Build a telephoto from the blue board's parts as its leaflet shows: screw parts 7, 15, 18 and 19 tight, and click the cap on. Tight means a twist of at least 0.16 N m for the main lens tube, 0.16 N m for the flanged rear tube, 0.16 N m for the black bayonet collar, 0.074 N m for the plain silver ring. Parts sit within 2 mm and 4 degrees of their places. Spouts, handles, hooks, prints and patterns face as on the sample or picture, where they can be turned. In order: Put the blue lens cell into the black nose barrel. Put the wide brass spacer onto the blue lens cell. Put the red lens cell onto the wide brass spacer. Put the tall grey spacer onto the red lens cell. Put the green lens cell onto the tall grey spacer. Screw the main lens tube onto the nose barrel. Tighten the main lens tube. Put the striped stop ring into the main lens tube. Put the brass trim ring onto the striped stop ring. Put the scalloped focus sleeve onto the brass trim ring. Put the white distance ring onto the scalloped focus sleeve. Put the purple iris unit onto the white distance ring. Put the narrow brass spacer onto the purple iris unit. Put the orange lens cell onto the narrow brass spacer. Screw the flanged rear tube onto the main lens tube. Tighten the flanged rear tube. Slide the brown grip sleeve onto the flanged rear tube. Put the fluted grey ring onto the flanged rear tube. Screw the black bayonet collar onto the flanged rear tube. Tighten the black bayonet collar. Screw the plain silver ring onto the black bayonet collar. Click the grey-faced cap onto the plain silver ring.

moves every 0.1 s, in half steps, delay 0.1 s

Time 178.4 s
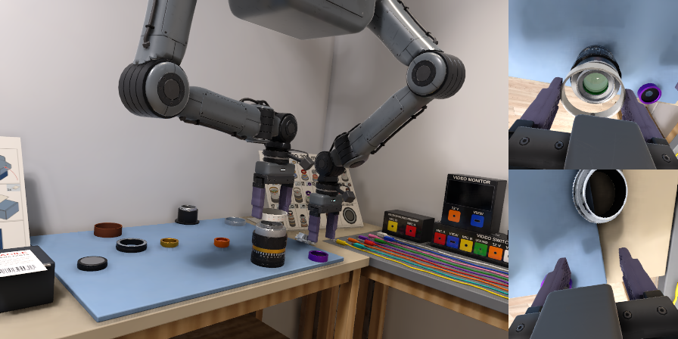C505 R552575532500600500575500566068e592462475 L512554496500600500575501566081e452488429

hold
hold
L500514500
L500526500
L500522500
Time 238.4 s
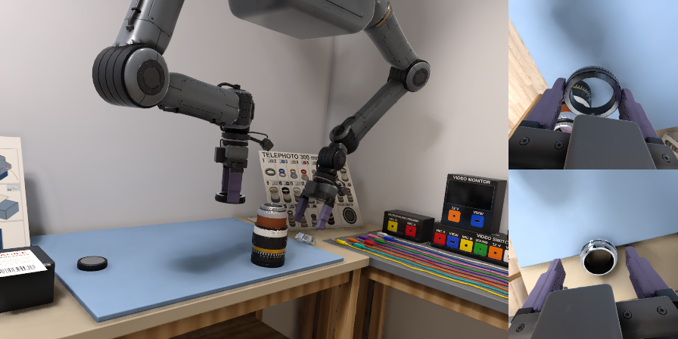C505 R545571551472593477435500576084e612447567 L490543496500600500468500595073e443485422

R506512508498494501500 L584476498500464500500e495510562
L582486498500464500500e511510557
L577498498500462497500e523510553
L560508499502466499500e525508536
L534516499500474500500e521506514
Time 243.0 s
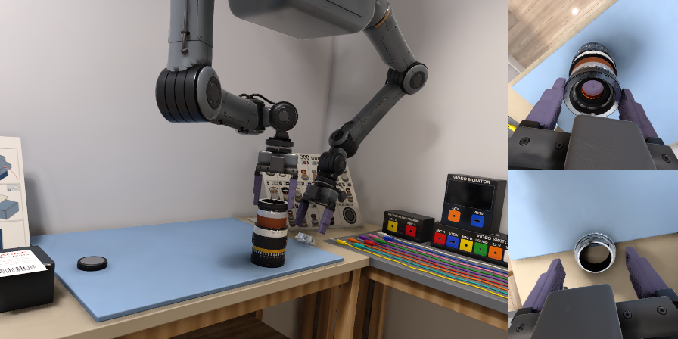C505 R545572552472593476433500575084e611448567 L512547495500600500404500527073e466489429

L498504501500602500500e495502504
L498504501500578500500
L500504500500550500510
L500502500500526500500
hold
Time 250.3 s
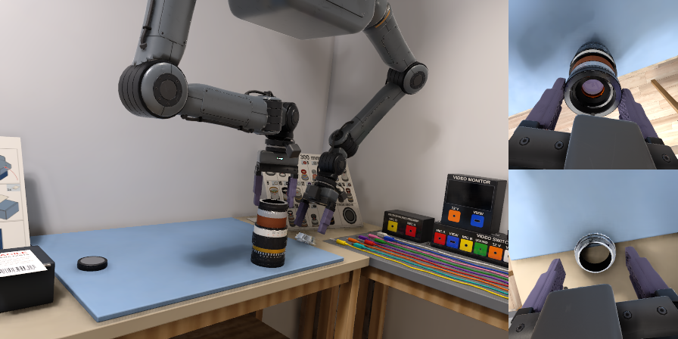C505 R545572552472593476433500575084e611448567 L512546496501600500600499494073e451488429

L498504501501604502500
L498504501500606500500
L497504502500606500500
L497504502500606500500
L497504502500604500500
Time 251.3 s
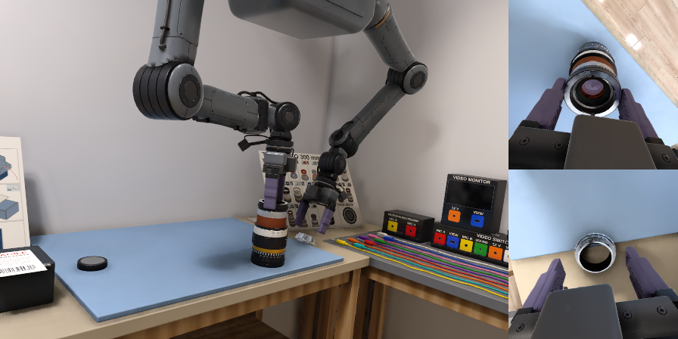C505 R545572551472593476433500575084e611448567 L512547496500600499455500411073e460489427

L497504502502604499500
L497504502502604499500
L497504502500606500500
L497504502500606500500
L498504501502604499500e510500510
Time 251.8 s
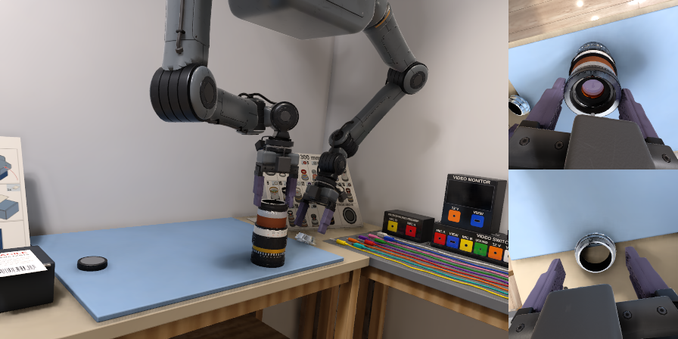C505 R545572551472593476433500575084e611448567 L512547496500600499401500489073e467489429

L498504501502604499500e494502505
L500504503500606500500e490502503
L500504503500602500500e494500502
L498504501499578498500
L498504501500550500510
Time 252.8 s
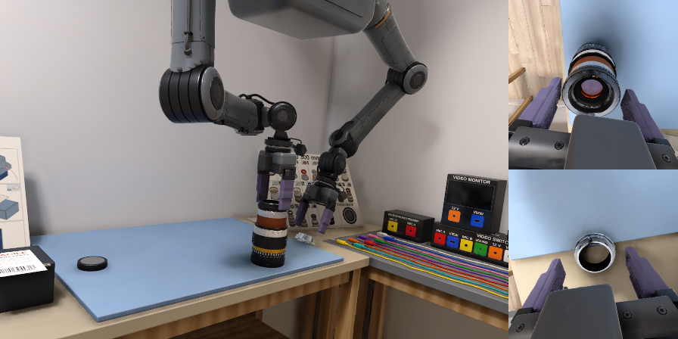C505 R545572552472593476433500575084e611448567 L512547496500600500445500584083e468489429

hold
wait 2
L500500500500468500500
L500500500501432502500
L500500500501410502500
L500500500500398500500
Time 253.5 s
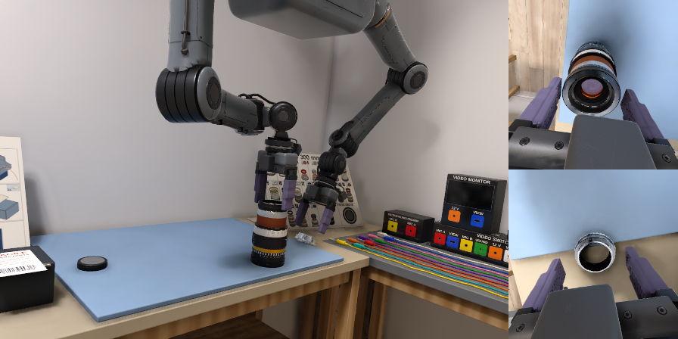C505 R545572552472593476433500575084e611448567 L512547496500600500421500561083e464489429

L500500500500392500500
L500500500500392500500
L500502500500392500500
L500500500500392500500
L500500500501392502500
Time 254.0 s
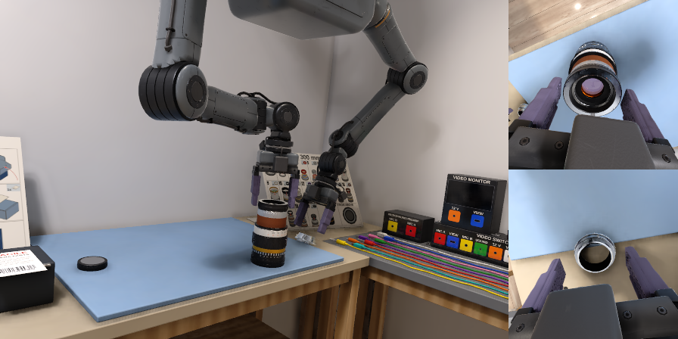C505 R545572552472593476433500575084e611448567 L512547496500600499407500463083e458488427

L500500500501392502500
L500500500500392500500
L500500500500392500500
L500500500501392502500
L500500500501392502500
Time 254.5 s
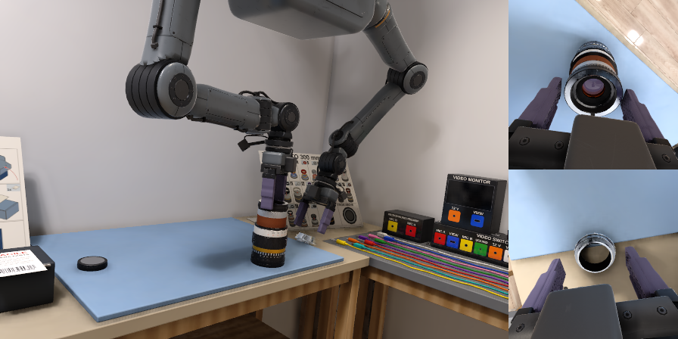C505 R545572552472593476433500575084e611448567 L512547496500600499484499401083e453488428

L500500500500392500500
L500500500500392500500
L500500500500392500500
L500500500500392500500
L500500500500392500500
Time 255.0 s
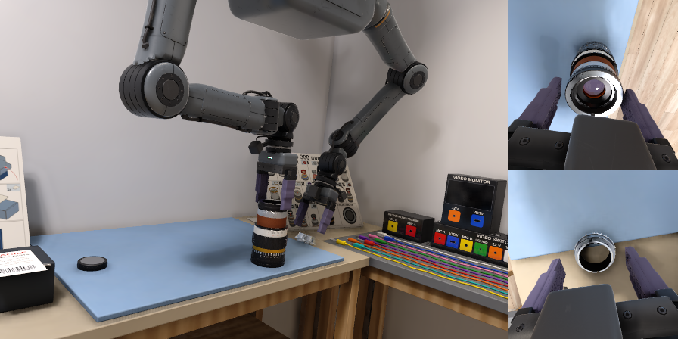C505 R545572552472593476433500575084e611448567 L512547496500600500577500436083e451488430

L498500501501394502500
L500500500501392502500e494502528
L500500500500392500500
L500500500500392500500
L500500500500392500500
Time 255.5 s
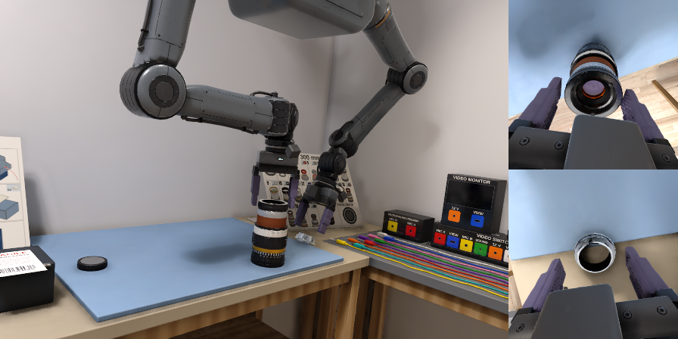C505 R545572552472593476433500575084e611448567 L512547496500600500594500534083e449489436

L500500500500392500500
L500500500500392500500
L500500500500392500500
L500500500500394500500
L501500502500394500500e503500523
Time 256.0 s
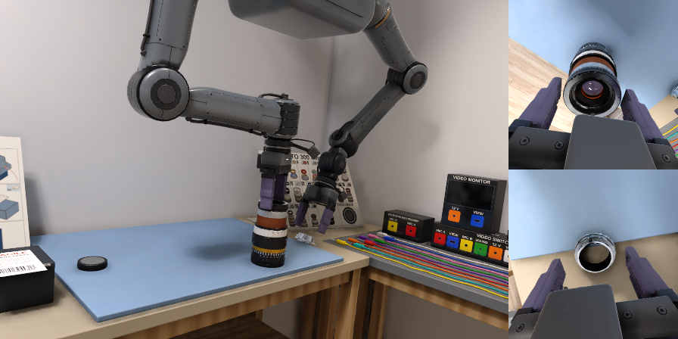C505 R545572552472593476433500575084e611448567 L512547496500600500519500598083e451489442

L498500501498396501500e499500511
L500500500498420501500
L500500500500450500500
L500500500500476500500
hold
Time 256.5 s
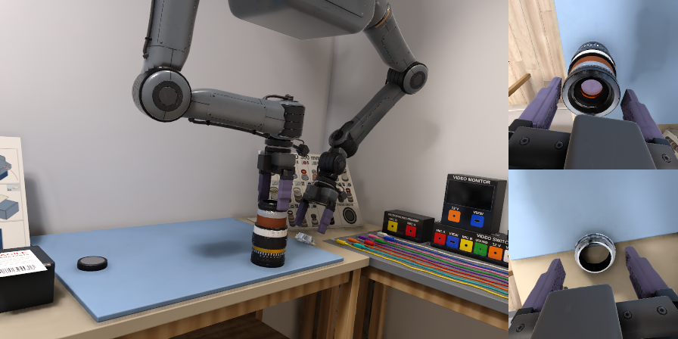C505 R545572552472593476433500575084e611448567 L512547496500600500448500586083e451489445

L500500500
L500500500500502500477
L500500500
hold
hold
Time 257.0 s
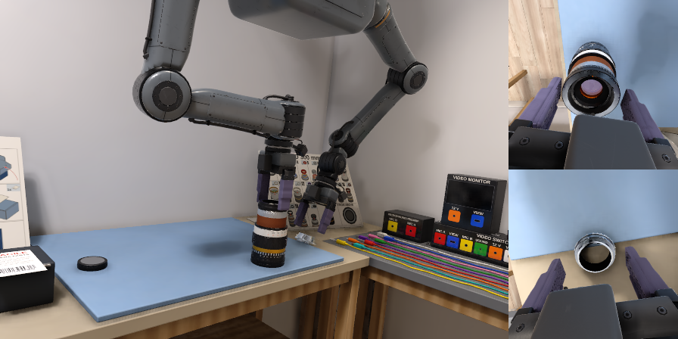C505 R545572552472593476433500575084e611448567 L512547496500600500448500585083e451489445

hold
hold
hold
hold
R498510501 L500502503500532500500
R497522502 L500504503500566500500
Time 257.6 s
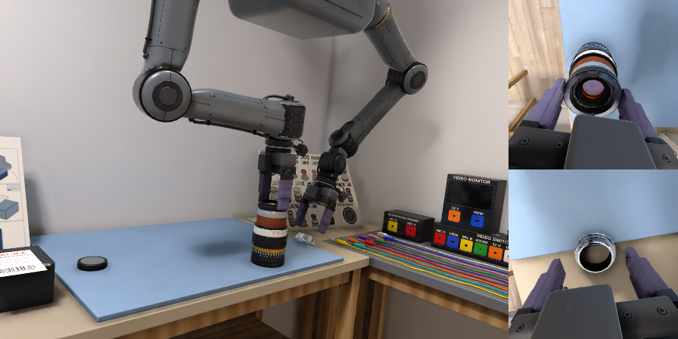C505 R545573552472593476433500575084e611449567 L512547496500600500451500587073e451489444

R494532499 L498504501502588499500
R495536496 L500506503500602500500
R496530495 L500506503500608500500
R498522497502500499469 L498506501500608500500
R498512501 L498506501500608500500
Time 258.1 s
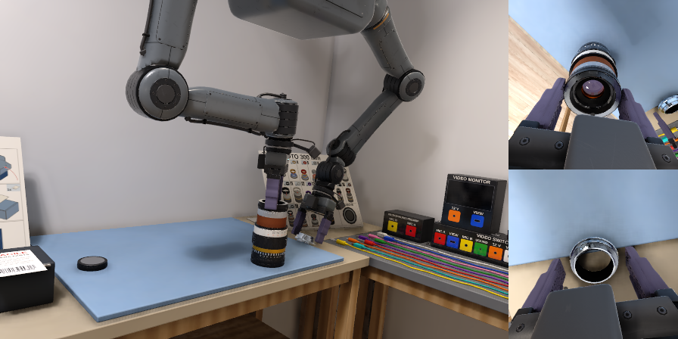C505 R544581551472593476433500575084e607456564 L512547496500600500537500593073e450489437

R498504501500500500500 L498506501500608500500
L498506501500608500500
L498506501500608500500
L498506501500608500500
L498506501500608500500
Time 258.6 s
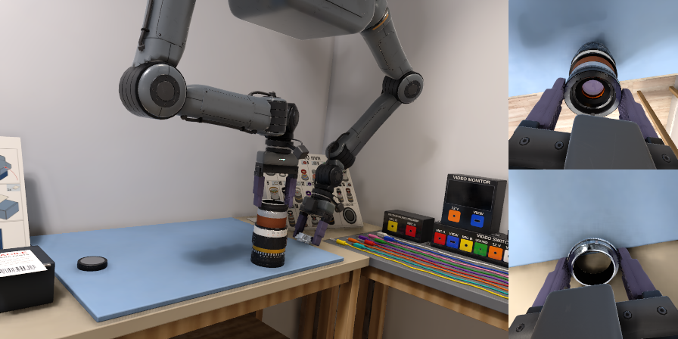C505 R544582551473593476433500575066e607456564 L512547496500600500599500517073e450488432

L498506501500608500500
L497506500500608500500
L497506500500608500500
L497506500500608500500
L497508500500606500500
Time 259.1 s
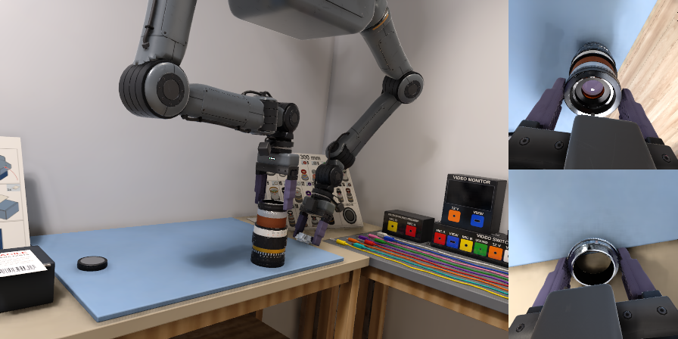C505 R544582551473593476433500575066e607456564 L512547496500600500566500425073e452488428

L497508502500608500500
L497508502500608500500
L496508501500608500500
L497508502500608500500
L497508502500608500500
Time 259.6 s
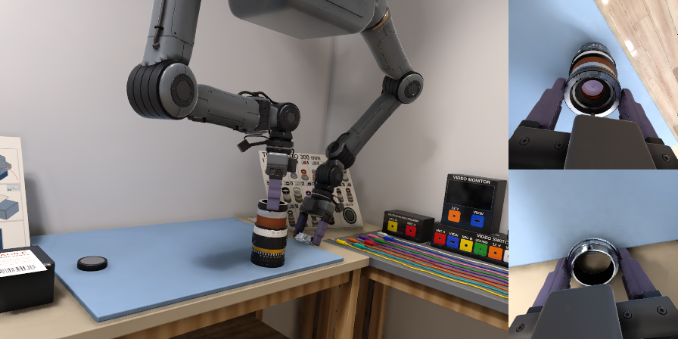C505 R544582551473593476433500575066e607456564 L513547496500600500471500404073e457489427

L497508502500608500500
L497508502500608500500
L497508502500608500500
L497508502500608500500
L497508502500608500500
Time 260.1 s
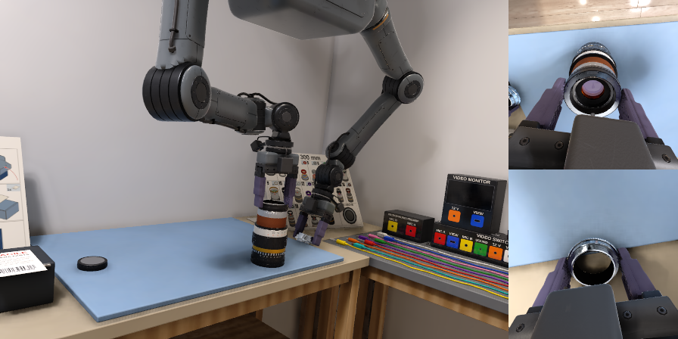C505 R544582551473593476433500575066e607456564 L512547496500600500403500474073e464489429

L497508502500608500500e505502516
L498508504500608500500e495502514
L498508504502602499500e493502511
L500508503502578499500e492504509
L500508503500552500500e490502510
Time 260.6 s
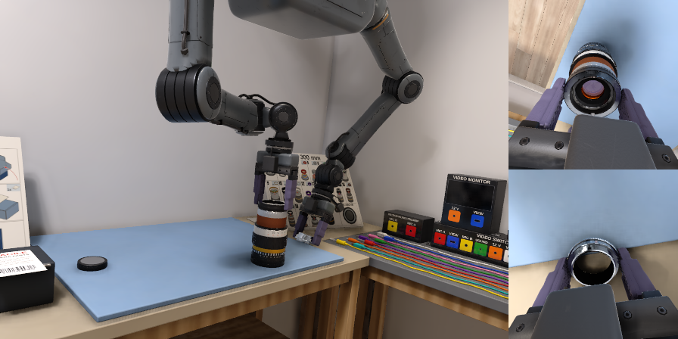C505 R544582551473593476433500575066e607456564 L512547496500600500423500564073e467489430

L500508503500528500500e490502510
Le492502509
hold
hold
L500504500500504500513
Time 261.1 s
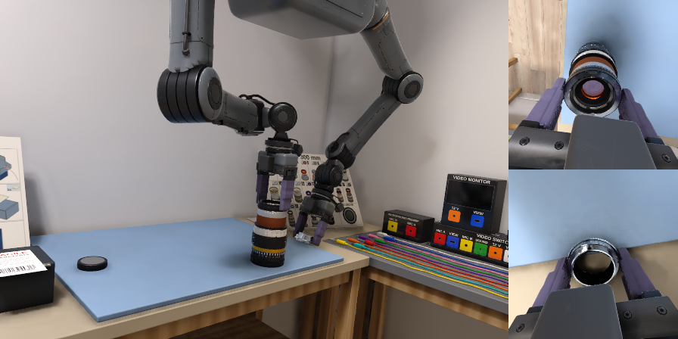C505 R544582551473593476433500575066e607456564 L512547496500600500434500575073e467489430

L500502500
hold
hold
hold
hold
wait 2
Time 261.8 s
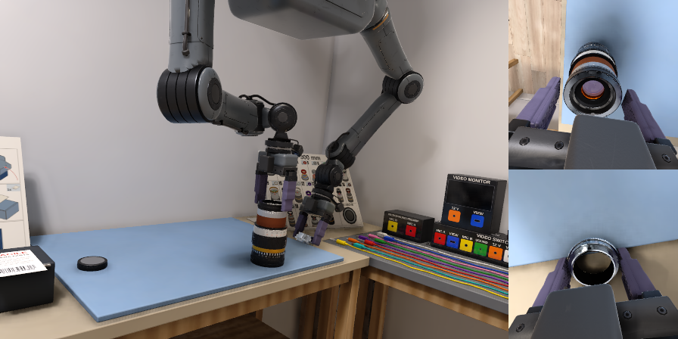C505 R544582551473593476433500575066e607456564 L512547496500600500435500576086e467489430

R502484496502500499500 L497486500500478500500
R503464488504500495500 L493472498500454500500
R507442467507500492500 L480460490500428500500
R508428445508500491500 L458456485500406500500
R503426429510500490500 L436470476500398500500
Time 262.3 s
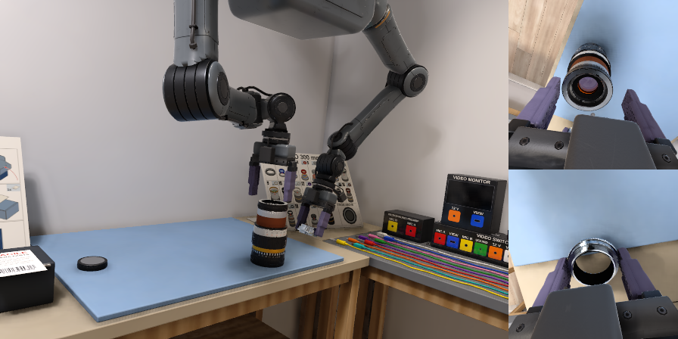C505 R545570544478595480433500575066e612448566 L507539494500600500406501534086e471487420

R497430424510500490500 L420488471501398502490
R487434421508500491500 L411504470500398503500
R482436421508500491500 L414514470500398500500
R473440420510500490500 L417520471500398500500
R466444420509500488500 L417524468501398502500
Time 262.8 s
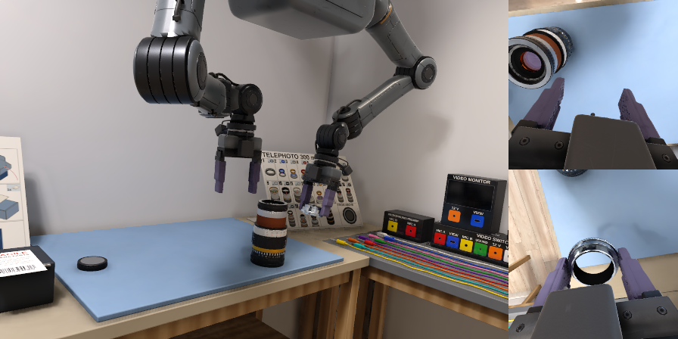C505 R541552523487599489434499575066e616447561 L484540486501600500420500440076e461481403

R459450428508500491500 L422526472501404502500
R451456434508500491500 L426528476500408500500
R450464442508500491500 L434528477500414500500
R446470450507500492500 L437526478498422501500
R444476457507500492500 L437526481500424503500
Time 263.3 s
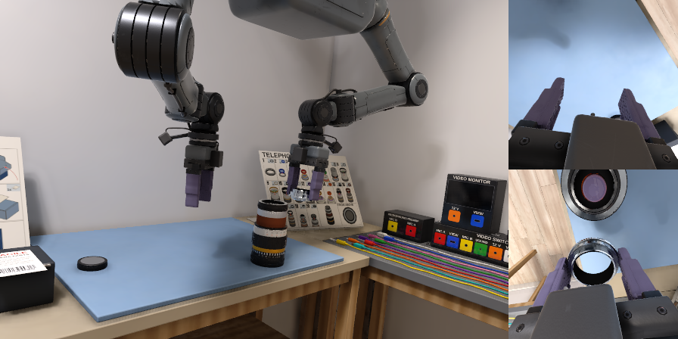C505 R528540506495600497434499575066e602464558 L464548479500600500493500400076e461475392

R435484452505500491500 L434530477501414502500
R425494455505500494500 L425534472500404500500
R443510468 L422540472500398500500
R469522489 L425540475500398500500
R489518499 L423540476500398503500
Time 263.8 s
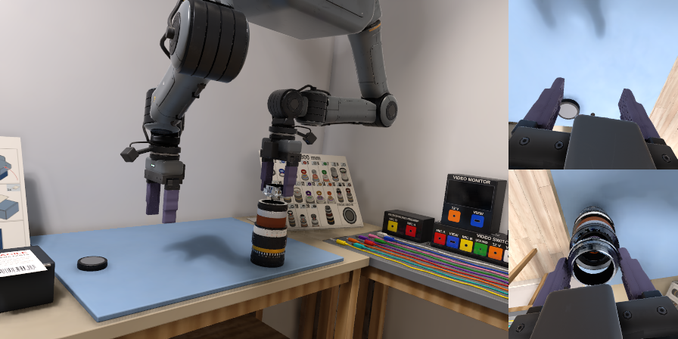C505 R512540496500600500434500575066e586479549 L444558472501600500575500434076e483474396

L425542475498398501500
L423544476500398500500e551524589
L426546476501398502500e533526596
L429546477498398501500e510528591
L434542480498400501500e492526585
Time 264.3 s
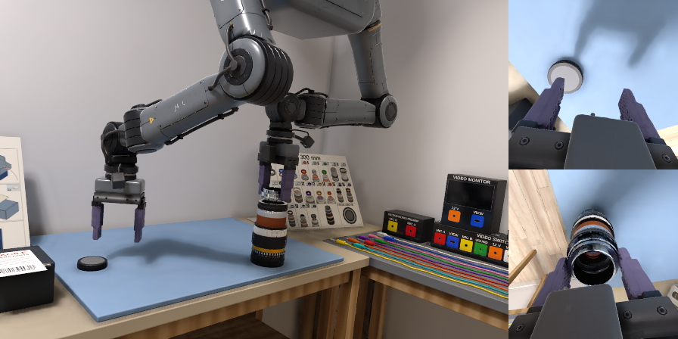C505 R512541496500600500434500575066e585479549 L424570464501600500596499527076e494480420

L451532490498420501500e484518555
L471524495500444500500e483512531
L486512498500470500500e491506515
hold
hold
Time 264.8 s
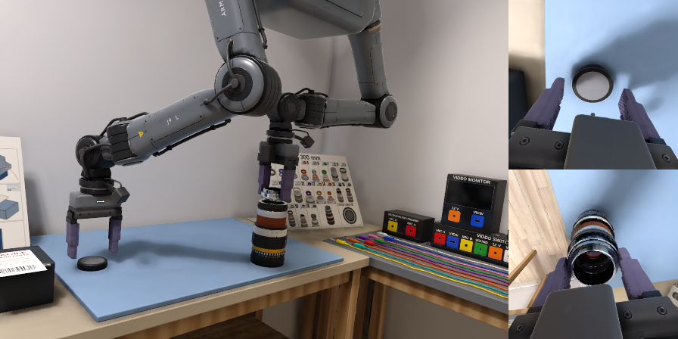C505 R512541496500600500434500575066e586479549 L416575462501600500574499567076e492483429

L500500500
L500502500
R500504500 L500512500
R500508500 L497522500
R500510500 L497524500
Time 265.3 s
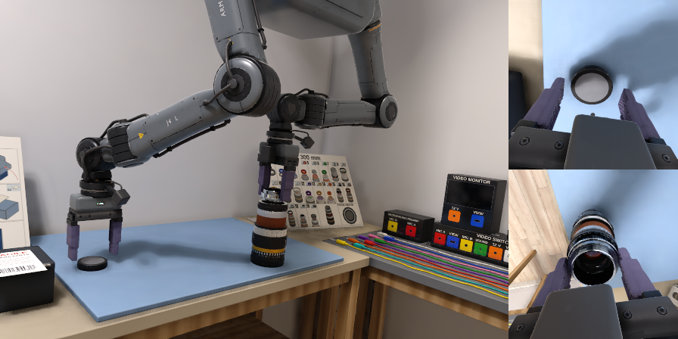C505 R512542496500600500434500575066e586479549 L416578462501600500575500566076e491484430

R500510500 L500522500501500502470
R502510499 L501514502
R502508499500504500500
R500504500500532500500
R500504500500564500500
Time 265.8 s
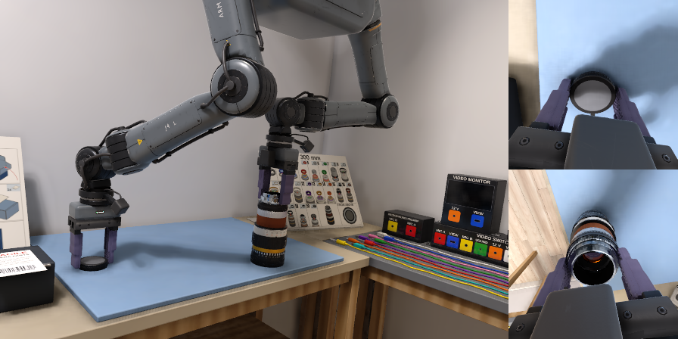C505 R512544496500600500441500581066e585479548 L416581462500600500575500566059e490484430

R500504500500588500500
R500504500500602500500
R500506500500608500500
R500506500500608500500
R500506500500608500500
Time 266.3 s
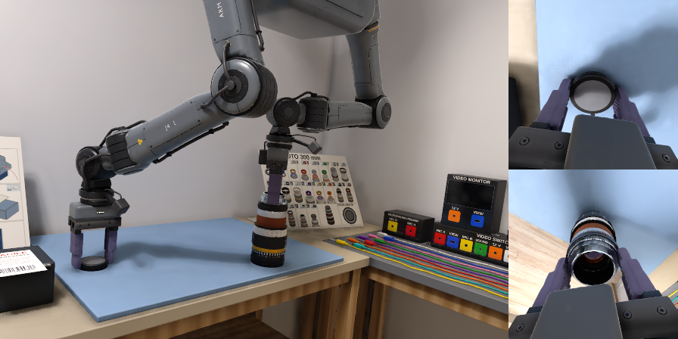C505 R512544496500600500530500595066e581480551 L416581462500600500575500566059e490484430

R500506500500604500500
R500504500500580500500
R500504500500552500500
R500504500500526500500
hold
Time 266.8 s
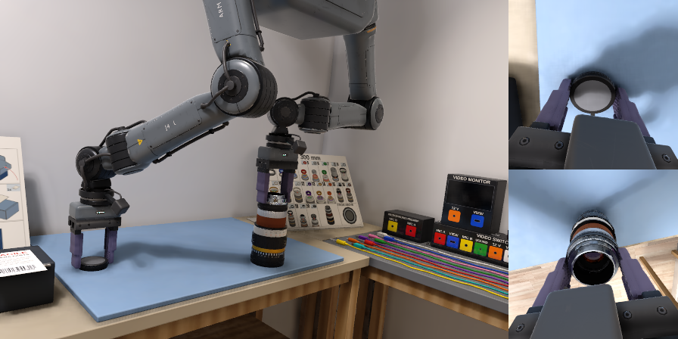C505 R512544496500600500580500560066e577481552 L416581462500600500575500566059e490484430

hold
R500502500500504500513
hold
R501500502
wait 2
R500500500
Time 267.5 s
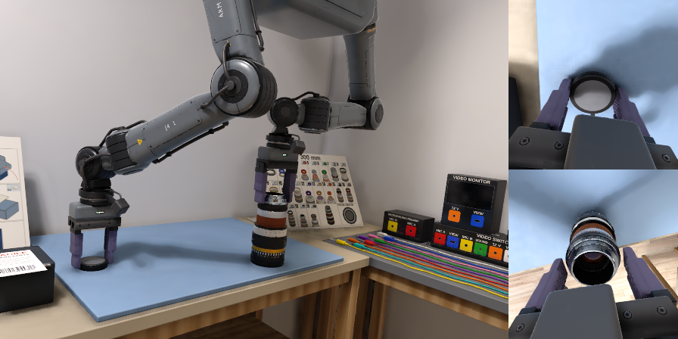C505 R512544496500600500581500559079e577481552 L416581462500600500575500566059e490484430

hold
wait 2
R500484500500500500515 L507488502500508500500
R500462503500498500500 L518472507500516500500
R503440520 L538456513500526500500
R511426540500498500500 L559446520500534500500
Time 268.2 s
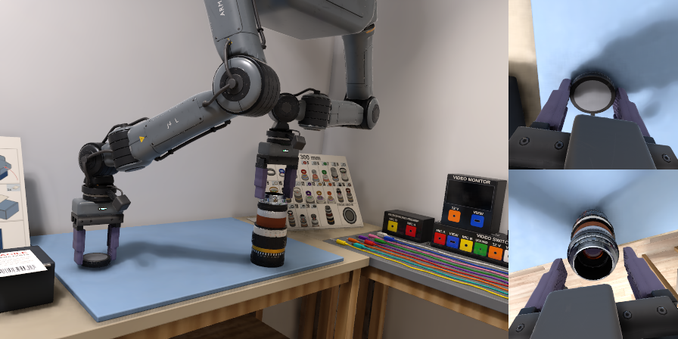C505 R512539496500600500580500559090e573479559 L419577463500600500580500560059e493482425

R519436564499496498500e523464553 L574444527500538500500
R522456584499496498500e555460536 L578446528500538500500
R522476594500496500500e577462514 L579448530499538498500
R521490600 L582450530499538498500
R521502603502496499500 L582452530502538499500
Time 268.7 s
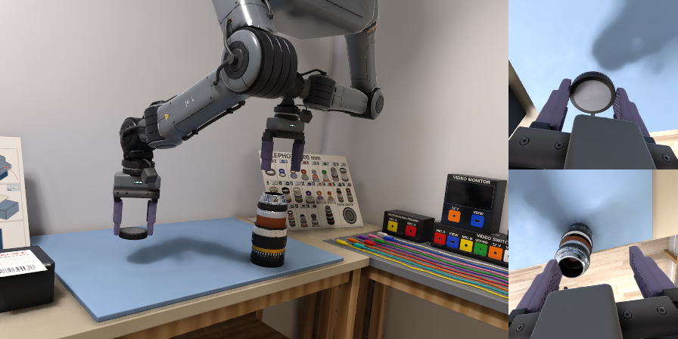C505 R518525517500600499579501562094e588469566 L439562471500600500596501528059e490475402

R521510603e560492454 L582452530502538499500
R523518601503496500500e555504430 L583454532502536499500
R521522600e544514413 L579458530500536500500
R525526602502498499500e529522400 L583460532499538498500
R525530604503496498500e508528393 L581458533499538498500
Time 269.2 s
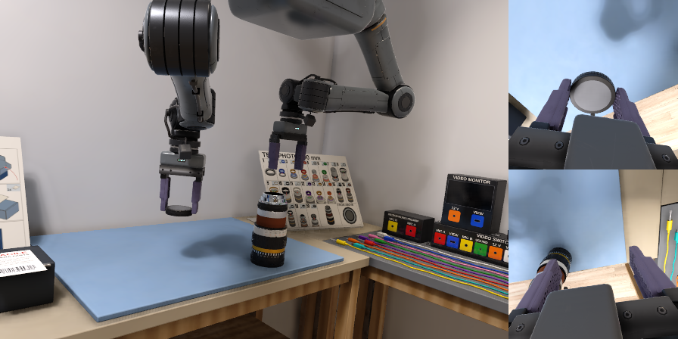C505 R523528544499600499577501564094e600472546 L463549478499600500600501492059e456475392

R527534600e484534388 L585458535500538497500
R527536593502498499500e461538391 L587462534502538499500
R524534570502498499500e453534413 L588462536502538499500
R517528545e458524436 L585464538500538500500
R512518519e475512464 L591468539499538498500
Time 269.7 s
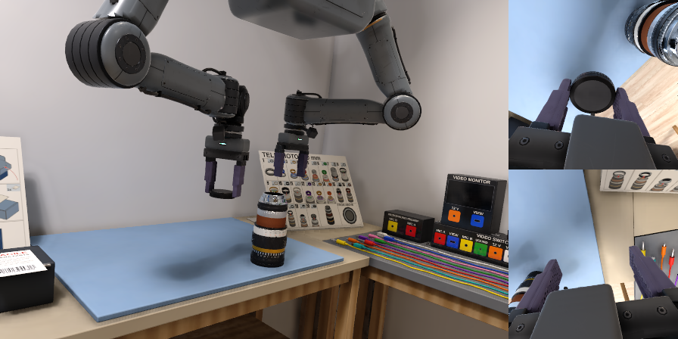C505 R528536567499600500575501566094e591481521 L486538486500600500590500457059e439481412

R506508505e492502486 L592472537500538500500
L588480536502538499500
L581490533502536499500
L560506522499530498500
L531518514500522500500
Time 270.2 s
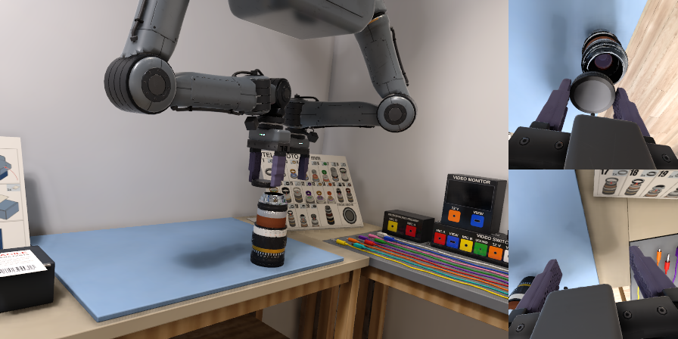C505 R530538569500600500575500566094e590481519 L510533495500600500570500429059e449488430

L511514504500512500500
hold
hold
hold
hold
L500506503
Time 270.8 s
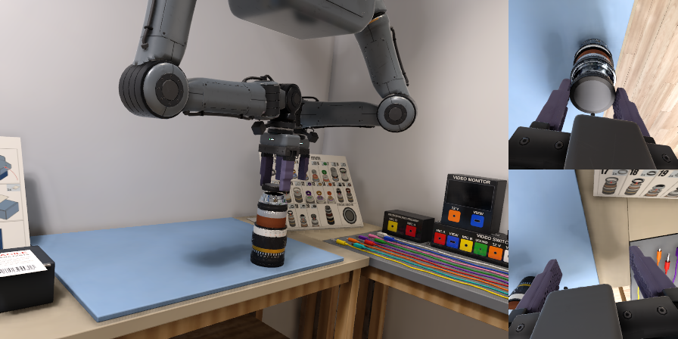C505 R529538569500600500575500566094e590481519 L512536496500600500564500423059e451488430

L502512503
L501512502
L500510500
L500510500
L500510500
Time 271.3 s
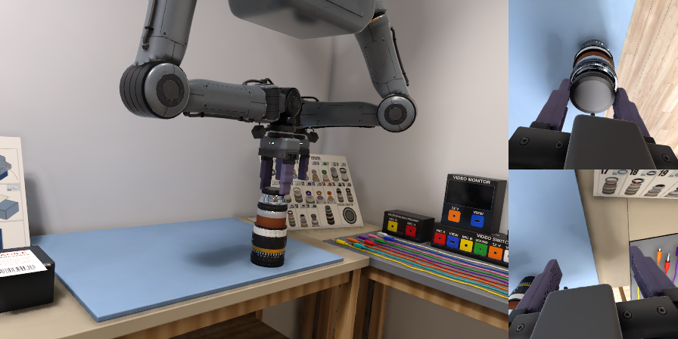C505 R529538569500600500575500566094e590481519 L512538497500600500564500423059e451488430

L498514501
L498516501
R500500500 L498512501
L498514501
L498518501
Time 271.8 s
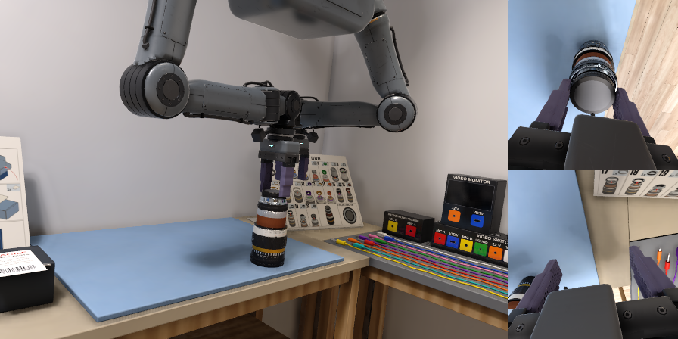C505 R529538569500600500575500566094e590481519 L513539496500600500564500423059e451488430

L498520501
L498520501
hold
hold
L498508501
L498502501
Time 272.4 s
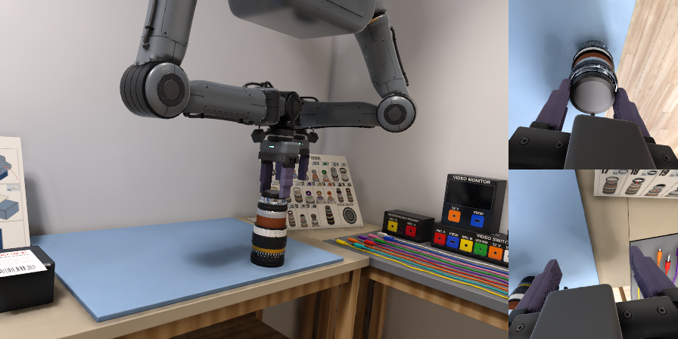C505 R530538569500600500575500566094e590481519 L513540496500600500564500423059e451488430

L498498501
hold
hold
L500498503500500500513
L498500501
hold
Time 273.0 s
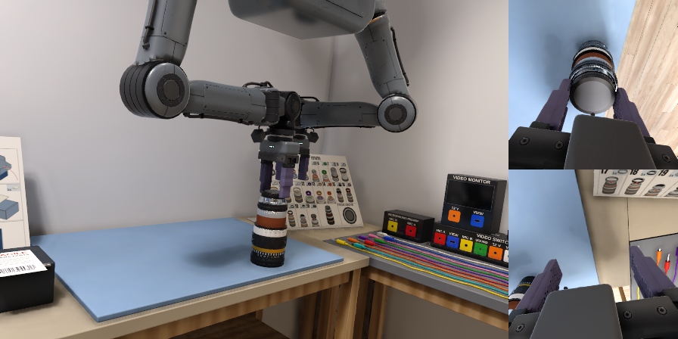C505 R530538569500600500575500566094e590481519 L513540496500600500564499423059e451488430

hold
hold
hold
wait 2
L498482494500500500522
L492464486
